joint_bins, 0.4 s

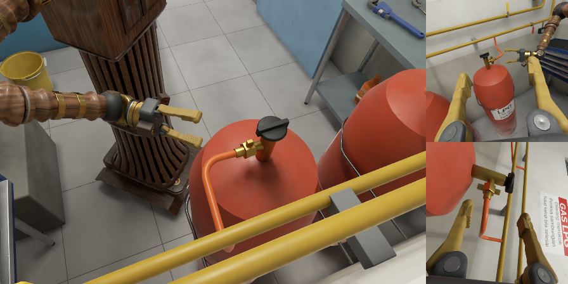R joints 112 72 22 130 -52 68 42, 479 -333 1213, 100 9 2, -2 3 100, 80. L joints 139 65 38 140 77 -15 22, 380 83 1389, 34 -94 -7, -93 -35 7, 100. Torso joints 629. Camera 653 -667 1756, -19 50 -84, 92 40 3

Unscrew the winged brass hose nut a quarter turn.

128 129 127 129 127 128 127 205 128 129 128 129 129 129 127 255 128
